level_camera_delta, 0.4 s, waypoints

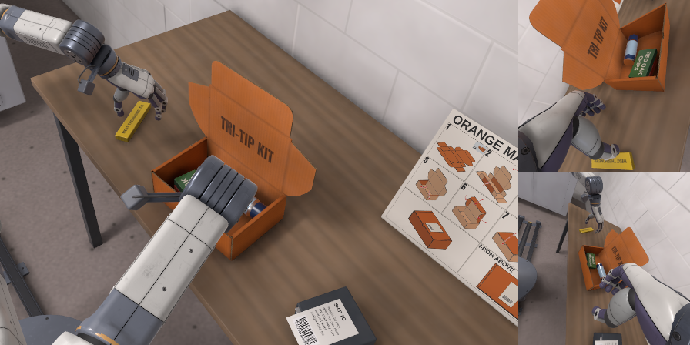R -37 668 508, 0 100 1, -8 0 100, 37, tips 15 21 124, 21 73 125, 4 73 125, -13 74 122, -28 76 109. L -227 841 960, -5 99 14, -100 -4 -5, 72, tips 15 -3 124, 21 -90 126, 4 -90 126, -12 -91 121, -27 -93 108. Base. Camera 1798, 5 73 68, 100 -7 0

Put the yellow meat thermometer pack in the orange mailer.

R500500500500500500501t500500500i500500500m500500500r500500500l500500500 L454572613484536497501t500500500i500500500m500500500r500499500l500500500 B500500500
